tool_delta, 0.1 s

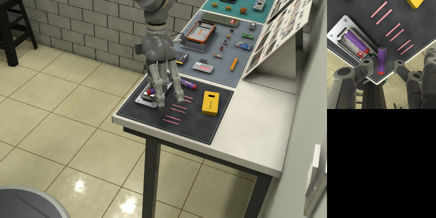R 25 679 933, 6 99 -13, 41 -15 -90, 11, tips 0 -18 175, 30 104 173, 0 16 177, -30 97 175. Camera 751, 4 63 77, 100 -7 0

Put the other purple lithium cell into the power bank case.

R505474494494505469489t500516493i500503497m500476489r500498501
